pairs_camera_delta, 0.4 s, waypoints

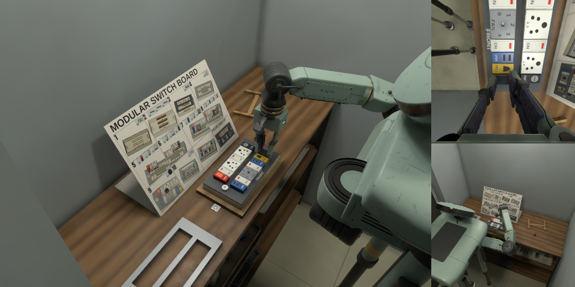R 156 10 976, -1 73 69, -82 -40 41, 24. Base. Camera 1566, 1 -73 -69

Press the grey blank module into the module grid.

position x=+0 y=+11 z=+10 rotation rx=+0.1 ry=+0.0 rz=+0.0 | base forward=+0 left=+0 turn_left=+0.0
